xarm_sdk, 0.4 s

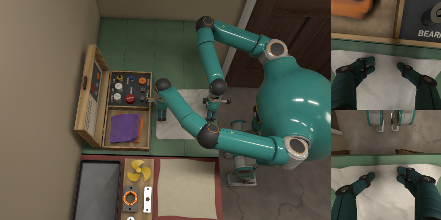R 361 -42 780, 1 2 -100, -4 100 2, 48, tips 0 -33 146, 12 32 147, -12 32 147. L 591 -36 780, 0 2 -100, 4 -100 -2, 48, tips 0 33 145, 12 -32 147, -12 -32 147. Base. Camera 615 608 2126, -3 -44 -90, -100 -2 4
right.set_servo_cartesian([361.1, -42.0, 779.5, 178.8, 0.5, -177.8])
right.set_gripper_position(322)
right.move_thumb(0.0, -33.0, 145.9)
right.move_index(11.5, 32.0, 146.9)
right.move_middle(-11.5, 31.8, 147.3)
left.set_servo_cartesian([591.0, -36.4, 780.3, -178.9, -0.1, 2.2])
left.set_gripper_position(326)
left.move_thumb(0.0, 33.3, 145.5)
left.move_index(11.5, -32.1, 146.6)
left.move_middle(-11.5, -32.2, 146.7)
base.move(0.0, 0.0, 0.0)

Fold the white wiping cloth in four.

right.set_servo_cartesian([361.2, -41.9, 776.1, 178.5, 0.3, -177.8])
right.set_gripper_position(331)
right.move_thumb(0.0, -33.2, 146.0)
right.move_index(11.5, 32.1, 146.9)
right.move_middle(-11.5, 32.1, 147.3)
left.set_gripper_position(328)
left.move_thumb(0.0, 33.8, 145.5)
left.move_index(11.5, -32.6, 146.6)
left.move_middle(-11.5, -32.7, 146.7)
base.move(0.1, 0.0, 0.0)
